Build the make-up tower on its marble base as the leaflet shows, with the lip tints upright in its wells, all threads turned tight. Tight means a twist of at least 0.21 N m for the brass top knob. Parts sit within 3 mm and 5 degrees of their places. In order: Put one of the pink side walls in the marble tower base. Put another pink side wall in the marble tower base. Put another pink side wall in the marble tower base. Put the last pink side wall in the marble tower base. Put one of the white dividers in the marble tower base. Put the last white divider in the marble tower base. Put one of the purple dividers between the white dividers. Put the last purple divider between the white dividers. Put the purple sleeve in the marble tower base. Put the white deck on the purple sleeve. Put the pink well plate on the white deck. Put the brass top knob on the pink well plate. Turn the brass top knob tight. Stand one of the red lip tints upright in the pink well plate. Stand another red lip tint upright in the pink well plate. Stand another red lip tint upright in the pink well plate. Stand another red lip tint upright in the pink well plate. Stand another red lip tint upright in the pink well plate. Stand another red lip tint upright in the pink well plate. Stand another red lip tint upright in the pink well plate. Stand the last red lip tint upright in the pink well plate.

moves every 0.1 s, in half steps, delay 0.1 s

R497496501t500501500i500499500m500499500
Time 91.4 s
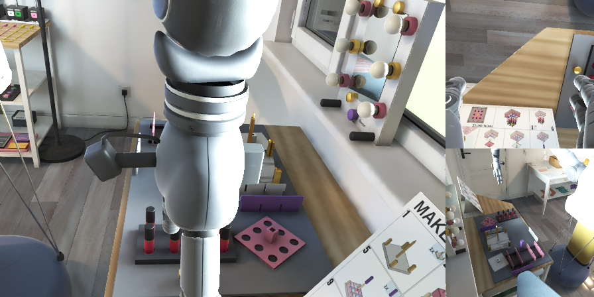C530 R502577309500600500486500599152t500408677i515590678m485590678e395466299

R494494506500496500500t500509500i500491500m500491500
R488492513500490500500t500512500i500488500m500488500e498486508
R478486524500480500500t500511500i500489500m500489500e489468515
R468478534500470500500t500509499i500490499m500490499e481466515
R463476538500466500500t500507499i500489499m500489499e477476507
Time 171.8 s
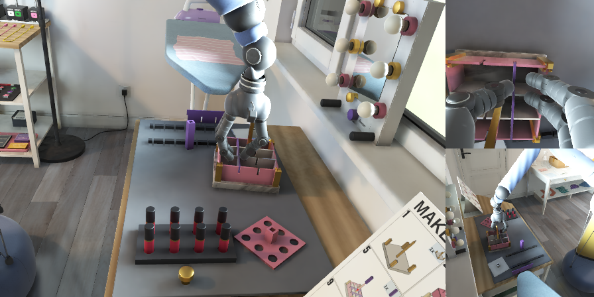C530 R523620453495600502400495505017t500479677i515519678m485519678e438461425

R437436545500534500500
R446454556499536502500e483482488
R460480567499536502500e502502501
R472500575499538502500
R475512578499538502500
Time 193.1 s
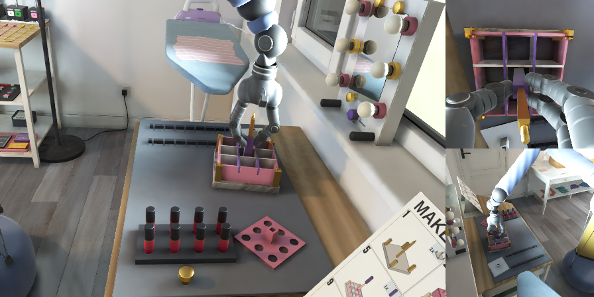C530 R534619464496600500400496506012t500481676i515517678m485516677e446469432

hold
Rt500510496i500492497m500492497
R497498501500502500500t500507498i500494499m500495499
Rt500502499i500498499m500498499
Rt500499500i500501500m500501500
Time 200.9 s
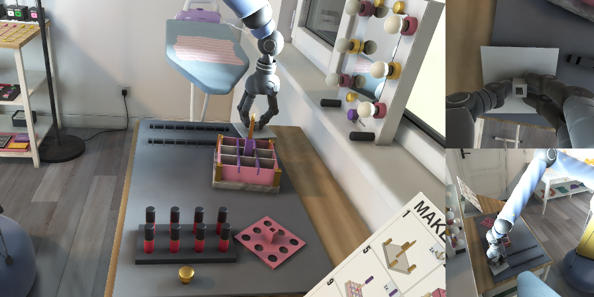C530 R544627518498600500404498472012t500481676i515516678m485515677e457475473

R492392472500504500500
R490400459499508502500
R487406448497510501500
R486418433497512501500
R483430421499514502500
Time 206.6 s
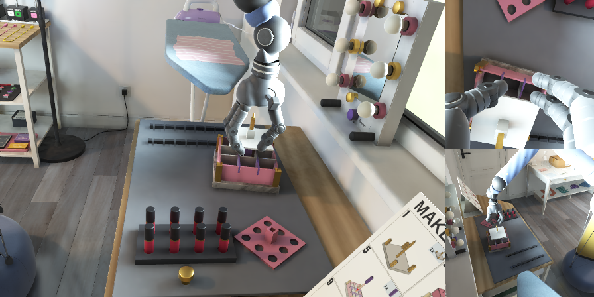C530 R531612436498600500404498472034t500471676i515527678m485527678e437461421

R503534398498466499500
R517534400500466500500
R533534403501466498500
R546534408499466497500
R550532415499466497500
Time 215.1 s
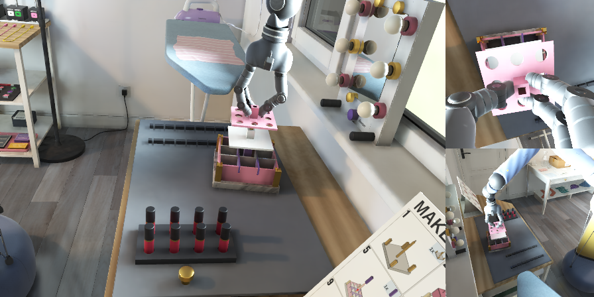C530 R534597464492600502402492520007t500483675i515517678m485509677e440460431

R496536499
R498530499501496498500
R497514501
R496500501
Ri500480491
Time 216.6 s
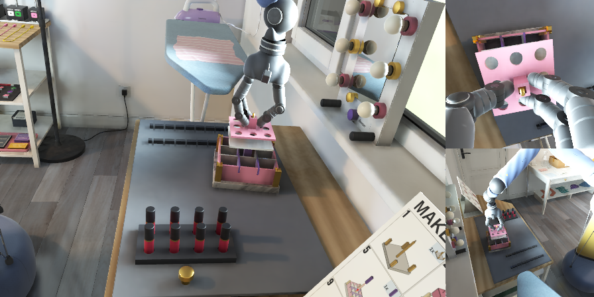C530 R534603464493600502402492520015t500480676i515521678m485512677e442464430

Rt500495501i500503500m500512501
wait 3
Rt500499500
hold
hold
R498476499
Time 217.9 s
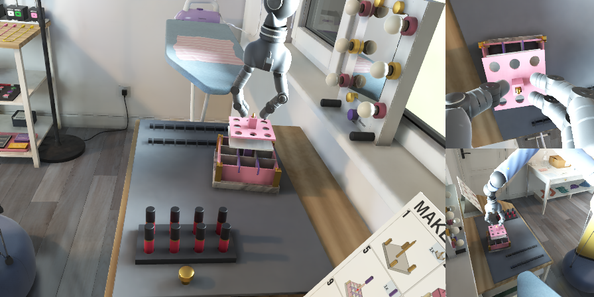C530 R531593457494600502401493513031t500472677i515526678m485526678e435456425

R464526402501474498500e480500462
R464526402501474498500
R461524404501472498500
R463522404499472497500
R463524406499474497500
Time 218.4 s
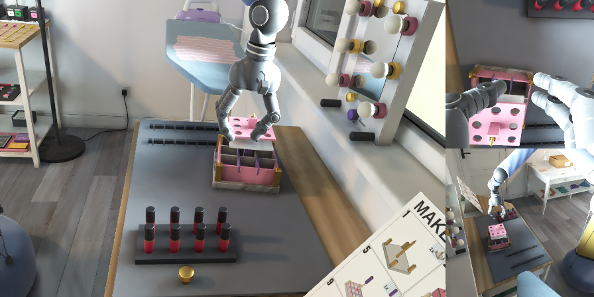C530 R523601431495600502401495487038t500469677i515529678m485529678e427454415

R463524406501474496500
R463526404501472496500
R462526402499472497500
R463524404499474497500
R463524404499474497500
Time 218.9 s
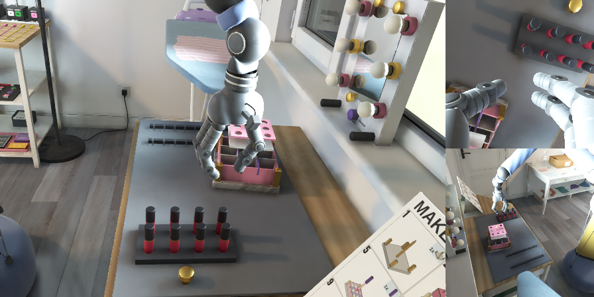C530 R514609405497600501407498462038t500469677i515529678m485530678e421453407

R464524402499474497500
R464524402499474497500
R464526402499472497500
R465530407499472497500
R467546418499478497500
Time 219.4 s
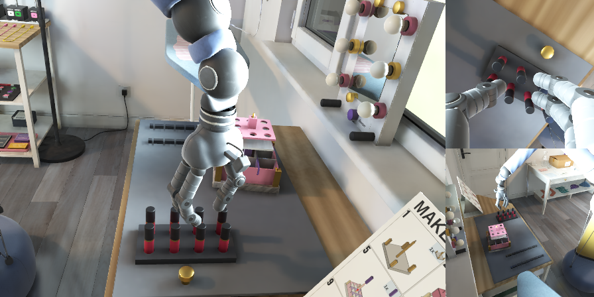C530 R505616379499600501420499440038t500469677i515529678m485530678e419455402

R473562435499482497500
R483562461
R492546485498496499500
R495524496
hold
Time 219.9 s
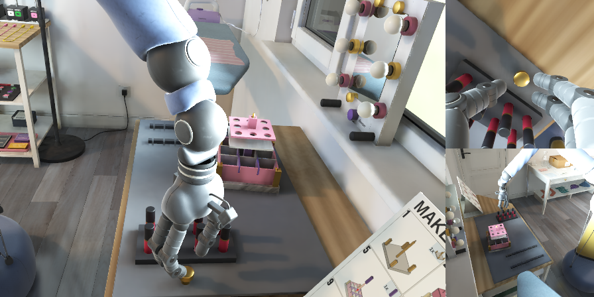C530 R501631367499600500427500431038t500469677i515529678m485530678e422463398

R497496501501500498500
hold
hold
hold
hold
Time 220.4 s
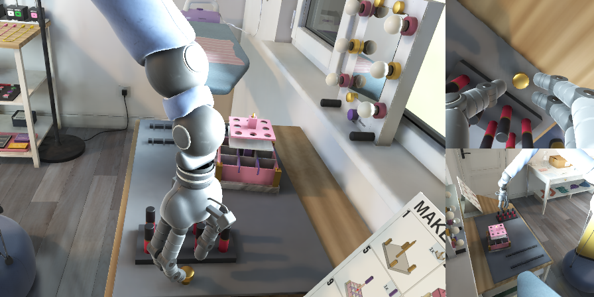C530 R501631367500600500427500431038t500469677i515529678m485530678e422463397

hold
R497496501
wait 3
R497514501500498500500
R497528501
R498534499500498500500
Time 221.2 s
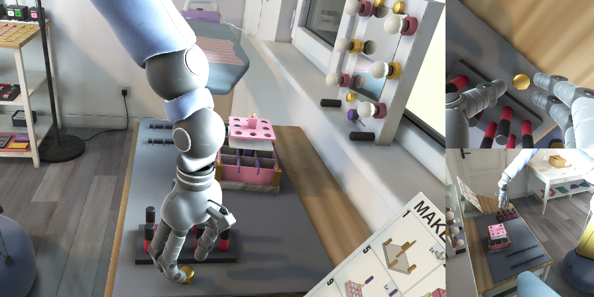C530 R501636367500600500428500431038t500469677i515529678m485530678e424466397

R501528498
R497518501
hold
hold
Rt500504500i500495500m500495500
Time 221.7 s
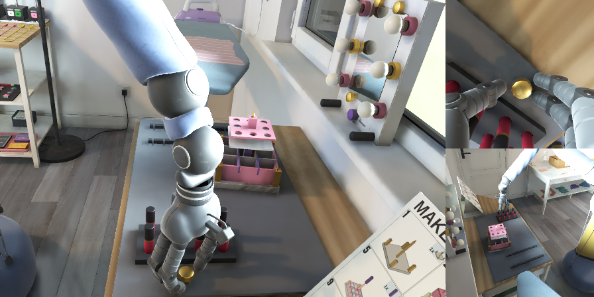C530 R501639367500600500428500430038t500469677i515529678m485530678e425469396

Rt500505500i500494500
Rt500505500m500495500
Rt500505500i500494500m500495500
R498496499t500505500i500494500m500495500
Rt500505500i500494500m500495500
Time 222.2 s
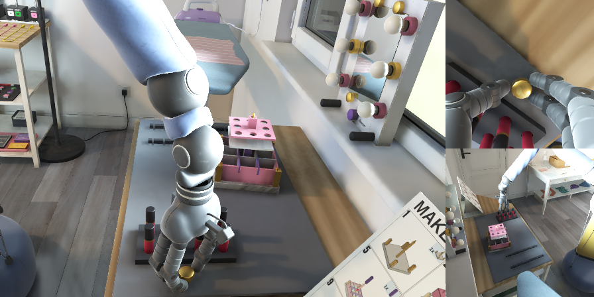C530 R501639367500600500428500430024t500476677i515522679m485523678e425469396

Rt500505500i500499500m500495500
Rt500500499i500500499m500495500
Rt500502499i500497498m500499499
Rt500507497i500491497m500495498
Rt500513496i500489497m500493497
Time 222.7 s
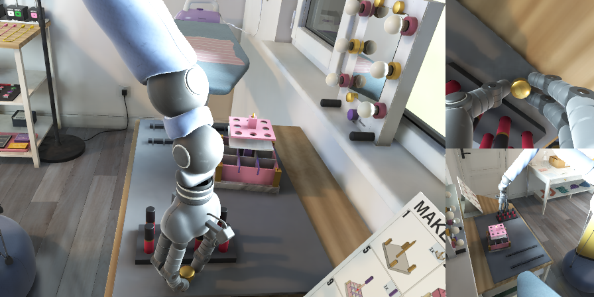C530 R501639367500600500428500430021t500477677i515520678m485519678e425469396

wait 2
Ri500490497m500492497
hold
Rt500512496i500489497
hold
R498492499
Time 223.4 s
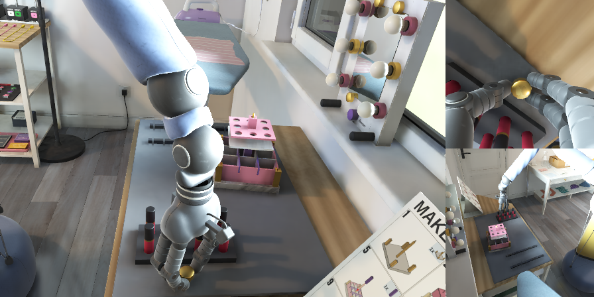C530 R501639367500600500428500430019t500478676i515520679m485519678e425469396

R498476499t500513495i500489496m500491497
R499452504i500488496
R502424513500494500500
R504406527500488500500t500514495m500490497
R512408548500480500500t500515494i500487495m500490496
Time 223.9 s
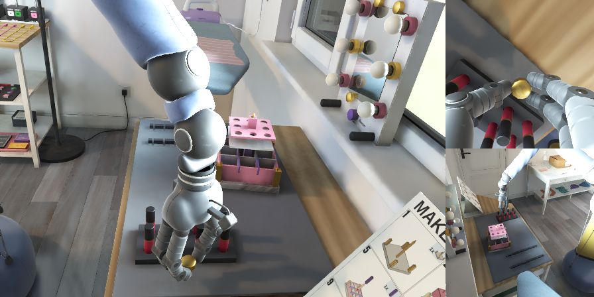C530 R502628369500600500430500428018t500478676i515520679m485519678e421459401

R521424567500472500500
R527446580499466502500
R528462584499462502500
R527468586502462501500
R527468586502464501500
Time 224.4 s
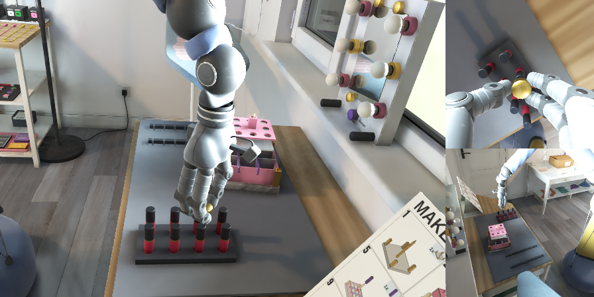C530 R508612388499600499454499411018t500478676i515520678m485519678e423448415

R527466586502462501500
R527466586503462499500
R525466586503464499500
R525468586500464500500
R527468586500462500500
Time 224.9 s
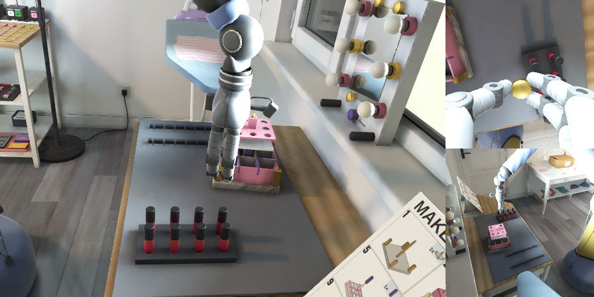C530 R516604411500600500487500401018t500478676i515520678m485519678e426442431

R527468586502462501500
R525468586502464501500
R526468584503464499500
R525466586503464499500
R525466586500462500500e516506536
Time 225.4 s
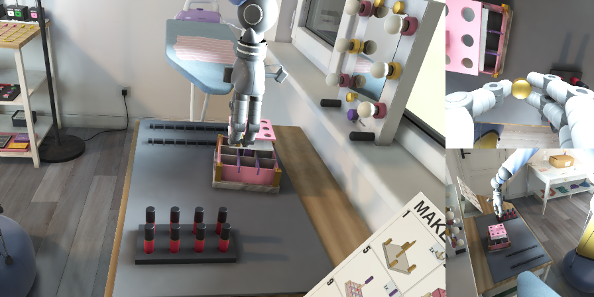C530 R523597435499600500521500402018t500478676i515520678m485519678e429439447

R527466586500462500500e515512511
R527468586502464501500e517516507
R526470584503464499500e519516514
R525476579501466498500e521518521
R517494560502474501500e527522521
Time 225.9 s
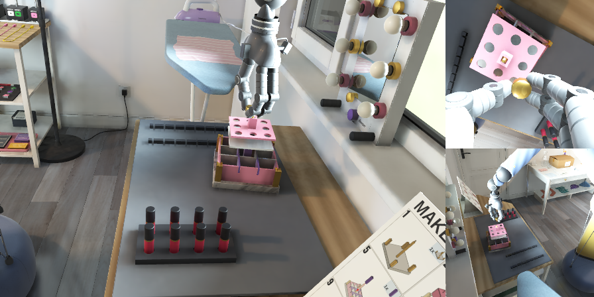C530 R531589458499600500553500415018t500478676i515520678m485519678e430439453

R508516534502484501500e529528515
R501518511e522524505
Re515516499
R496494499
hold
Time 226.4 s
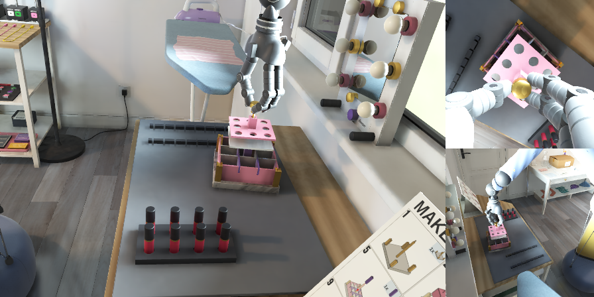C530 R533592464499600500562501421018t500478676i515520678m485519678e433441455

hold
hold
hold
R496496499
hold
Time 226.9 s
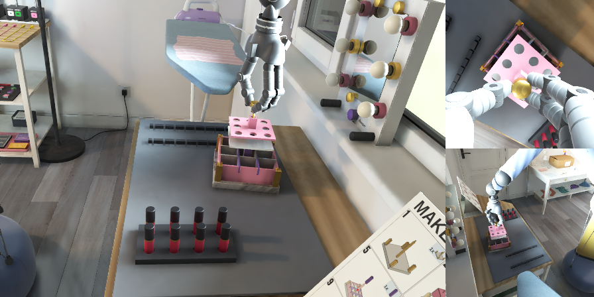C530 R533592464499600500561501421018t500478676i515520678m485519678e433441455

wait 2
R496498499498500499500
R496500499
R496502499
R496502499
R496504499
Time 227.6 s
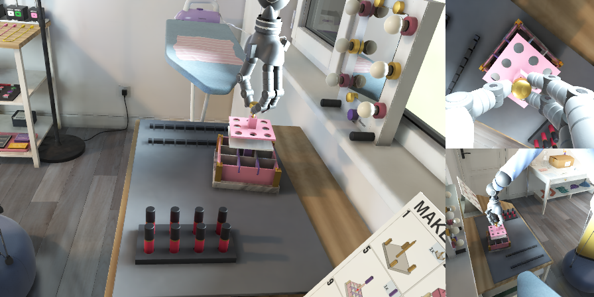C530 R533593464499600499561500421018t500478676i515520678m485519678e433442455

R498504499
R498502499
R496500499
hold
hold
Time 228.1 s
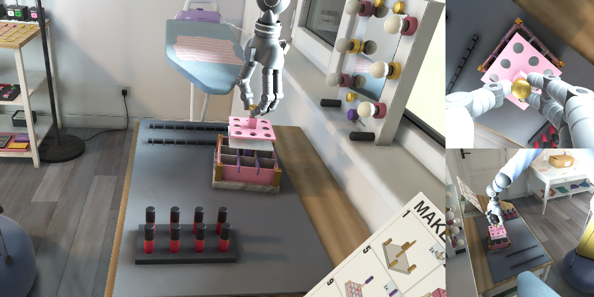C530 R533594464499600499561500421018t500478676i515519678m485518677e434442455

R498498499500544500500
R499498502500590500500
R500498500500608500500
R500498500500610500500
R501498498500610500500
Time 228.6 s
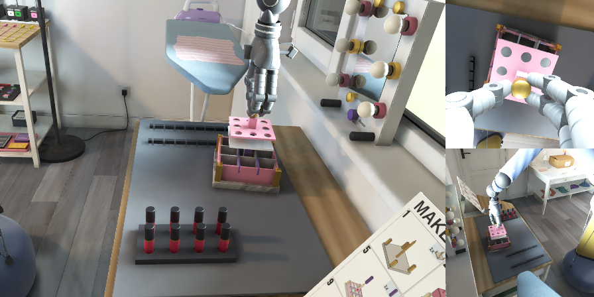C530 R533594464499600500504500400018t500478676i515519678m485518677e435447443

R501498498500612500500
R501496498500612500500
R501496498498610499500
R501496498498612499500
R501496496501610498500
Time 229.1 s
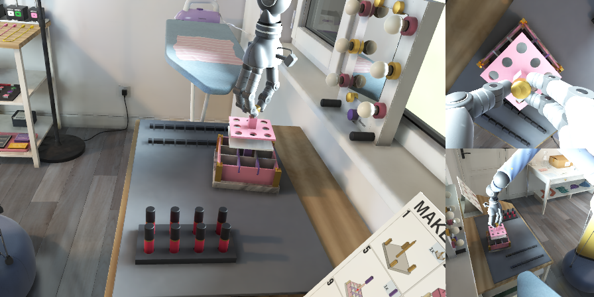C530 R534594464500600500416500446018t500478676i515519678m485518677e437457428

R499498496501610498500
R499496496500610500500
R497496495500608500500
R497498495500602500500
R497496495500566500500
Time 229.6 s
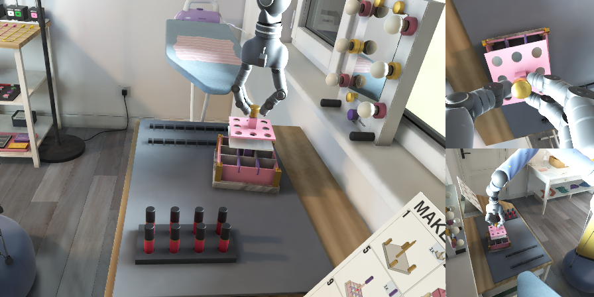C530 R534595464501600501410500543018t500479676i515520678m485519677e439470415

hold
R497496497498504499500
hold
hold
R497496497500542500500
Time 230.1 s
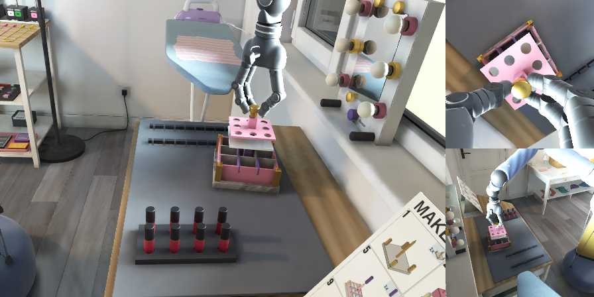C530 R534595464501600500421500561018t500479676i515520678m485519677e439471414

R497496497500584500500
R497496497500602500500
R494498498498604499500
R496496499498602499500
R496496499498602499500
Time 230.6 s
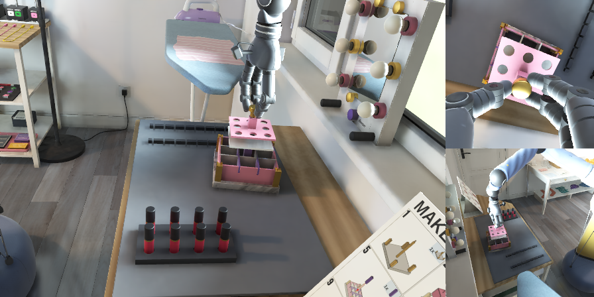C530 R534595463500600500487500599018t500479676i515520678m485519677e441482408

R496498499500600500500
R496496499500600500500
R496496499498600499500
R496498501498600499500
R497496501500598500500
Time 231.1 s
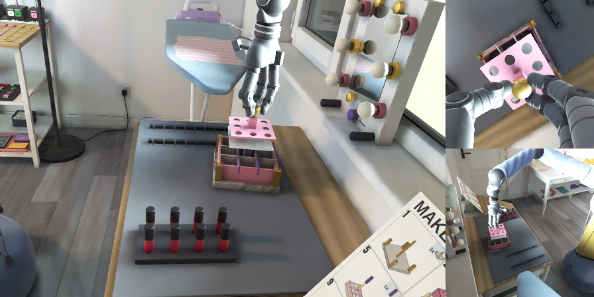C530 R533595463500600499578501563018t500479676i515520678m485519677e443492404

R497496501500594500500e509520505
R497498501500590500500e506492514
R497496501498592499500
R497496501498596499500
R497498501500578500500
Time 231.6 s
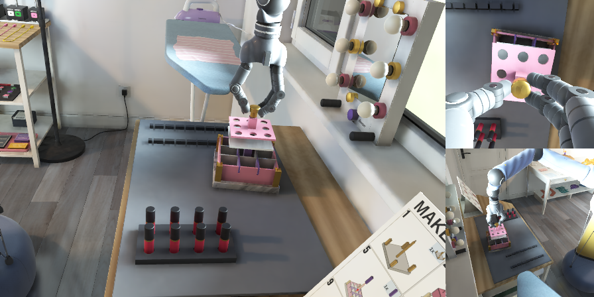C530 R533595464499600499600501490018t500478676i515519678m485518677e444494404

R498496499501540498500
hold
R498496499500500500500
hold
hold
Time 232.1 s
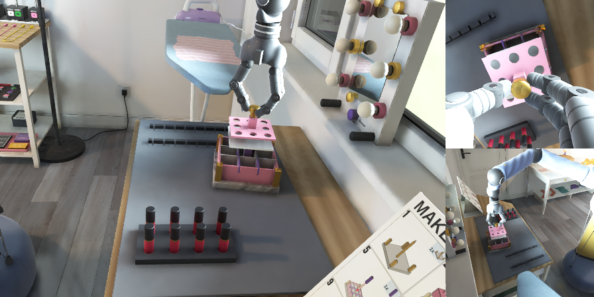C530 R533595464499600499593501464019t500478677i515519678m485518677e444496404

R498498499t500508498i500494499m500495499
Rt500501500i500499500m500499500
Rt500498500i500502500m500502500
Rt500497500i500503500m500503500
Rt500497500i500504500m500504500
Rt500497500i500504500m500504500
hold
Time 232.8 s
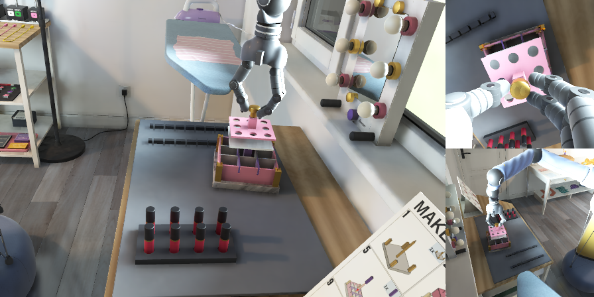C530 R533595464499600499593501464027t500474677i515523678m485522678e444496404

Ri500503500m500503500
hold
Rm500502501
R496496501500480500500e499468516
R496496499500444500500e495444523
R496492499500418500500m500501500
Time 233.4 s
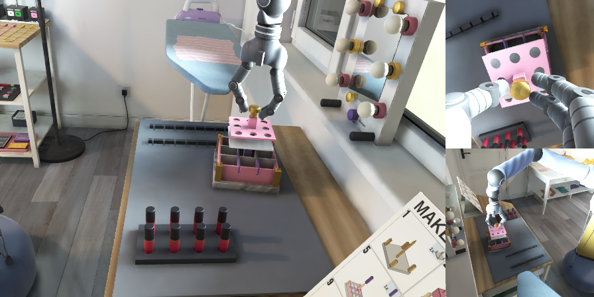C530 R533595464499600499598501482031t500472677i515526678m485526678e443489406

R497494497502404501500
R497496497502400501500
R497496497503396499500e496466520
R498496499503396499500
R498494499500398500500
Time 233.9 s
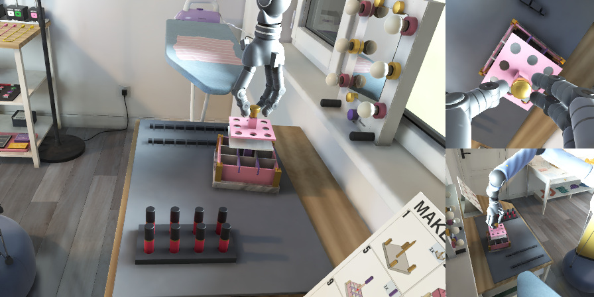C530 R533595463499600499566501575031t500472677i515526678m485526678e441479410

R498494499500400500500
R498496499502408501500
R498496499502416501500e503486518
R498496499501412498500
R498496499501404498500
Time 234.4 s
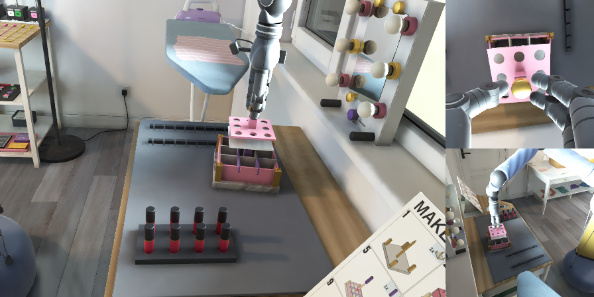C530 R534595463500600499495501600031t500472677i515526678m485527678e439471416

R498496499500398500500
R499494502500396500500
R499496504502398501500
R497496501502398501500
R498496499503398499500e499468548
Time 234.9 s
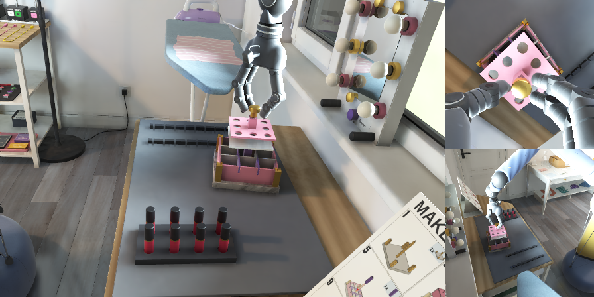C530 R534595464499600500411499545031t500472677i515526678m485527678e438460426

R496496501501396498500
R495494503501396498500
R497494503502398501500
R496496501502398501500
R496498501501398498500
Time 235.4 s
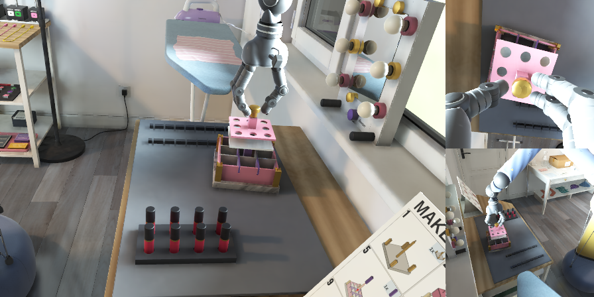C530 R534595464499600500412499453031t500472677i515526678m485527678e436450440

R496496501503398499500
R494494500502396501500
R494494500500396500500
R494496500501398498500
R496496501503400499500
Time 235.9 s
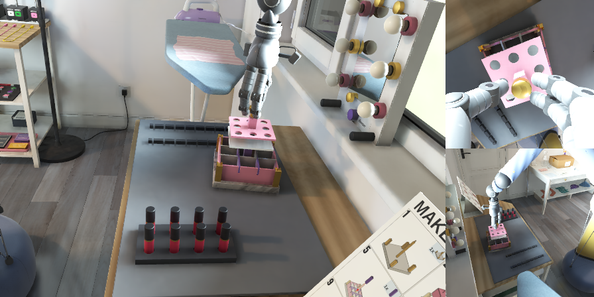C530 R533595464500600499479499402031t500472677i515526678m485527678e434443455

R494496498502400501500
R496496499500428500500
R496496499500468500500
hold
Rt500502500i500498500m500498500
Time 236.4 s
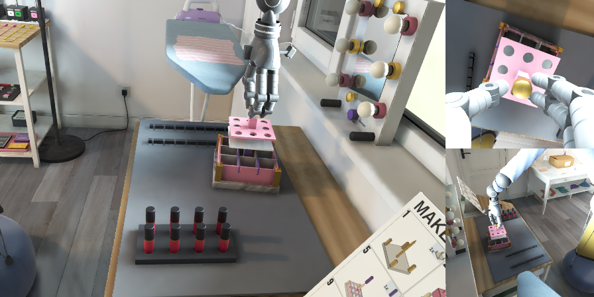C530 R533595464499600499530500405031t500472677i515526678m485527678e434441464

Rt500506500i500494500m500495500
R497496501
Rt500506500i500494500m500495500
Rt500501500i500499500m500495500
Rm500495500
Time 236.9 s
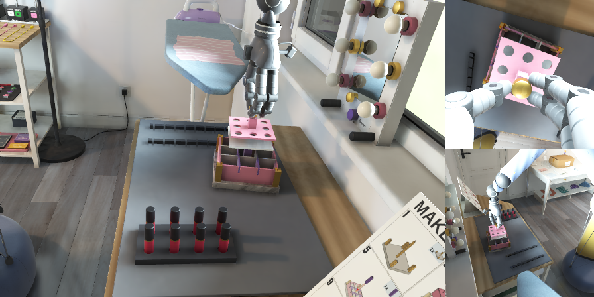C530 R533594464499600499530500405022t500477677i515522679m485520679e434441463

Rt500503499i500497499m500499500
Rt500509497i500492498m500496498
Rt500513496i500489497m500493497
R497496501500532500500
R498496499501574498500
R500496500501598498500i500489496m500492497
R501496498500604500500t500513495i500489496m500491497
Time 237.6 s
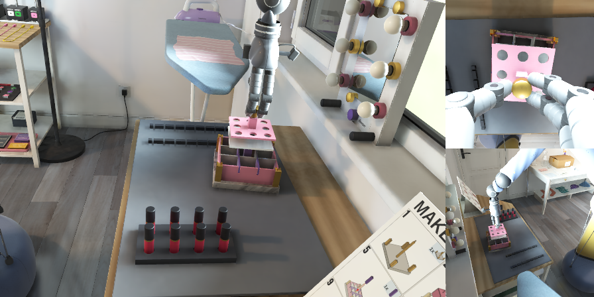C530 R533595464500600500475500403019t500479677i515521679m485520678e434443455

R500496500500604500500t500515494i500488495m500490496
R498496499498604499500t500516494i500487496
R499496497498606499500
R499496497500606500500
R499496497500604500500e518540457
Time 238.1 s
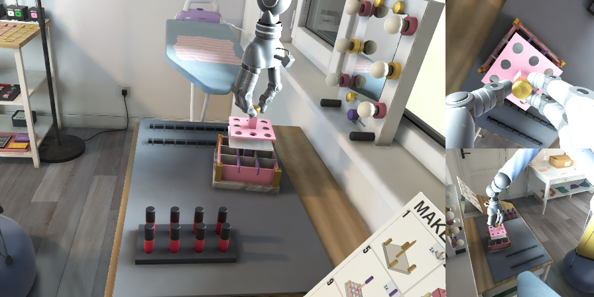C530 R534595464500600500409500458018t500479677i515521679m485519678e435450438

R497496497499604502500
R496496499497606501500
R497496497498604499500
R497496497500606500500
R495496496500604500500
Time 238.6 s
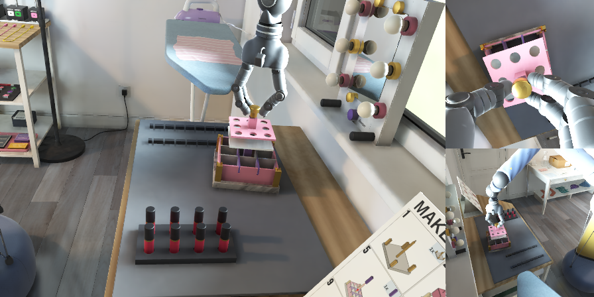C530 R534595464500600500414500552018t500479677i515521679m485519678e437460425

R494496498500606500500
R494496498498606499500
R494496498500604500500e516548476
R494496500500604500500
R494496500500604500500
